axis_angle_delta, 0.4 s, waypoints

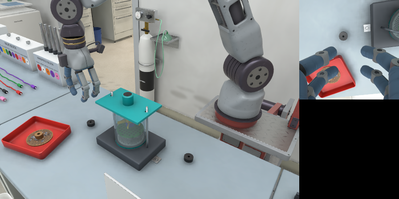R 740 -344 152, -1 0 -100, 8 100 0, 37, tips 18 -27 146, 18 26 146, -18 27 147, -18 -27 147. Base. Camera 1080 207 511, -65 -54 -53, -64 77 0

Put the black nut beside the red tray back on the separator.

position: 0.2 -1.9 -10.1; rotation: -0.07 -0.11 -0.99 3.0; gripper: 3.7; thumb: 0.0 0.0 0.0; index: 0.0 0.0 0.0; middle: 0.0 0.0 0.0; ring: 0.0 0.0 0.0
base: 0.0 0.0 0.0
